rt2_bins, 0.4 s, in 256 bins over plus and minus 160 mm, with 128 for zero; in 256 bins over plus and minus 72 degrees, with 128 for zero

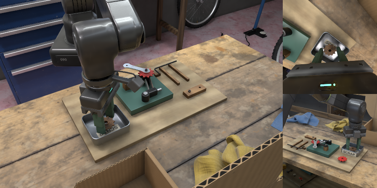R 642 175 40, 0 0 -100, 96 -28 0, 46. Camera 1066 269 491, -76 -1 -65, -1 100 0

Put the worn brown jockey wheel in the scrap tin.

0 127 128 121 128 128 128 172
